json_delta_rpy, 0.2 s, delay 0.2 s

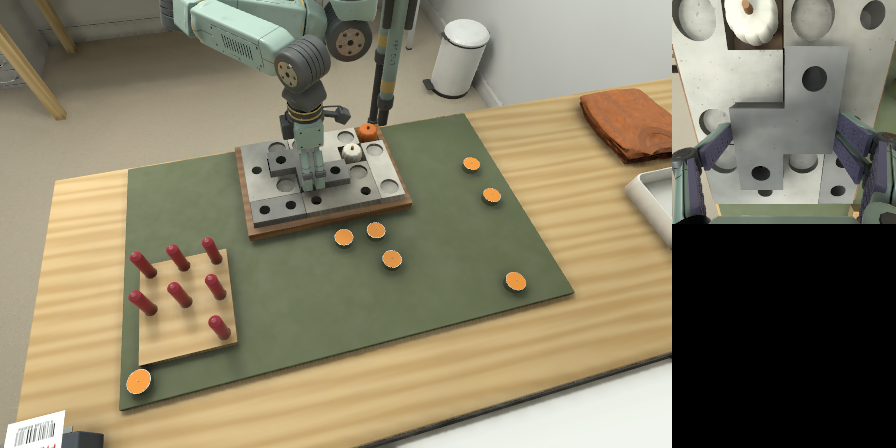R 570 -70 75, 0 0 -100, 96 28 0, 107. Base. Camera 1104 -6 701, -53 0 -85, -4 100 3

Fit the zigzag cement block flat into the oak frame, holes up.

{"arm": {"position": {"x": 0.1, "y": 0.0, "z": -5.1}, "grip": 0.79}}
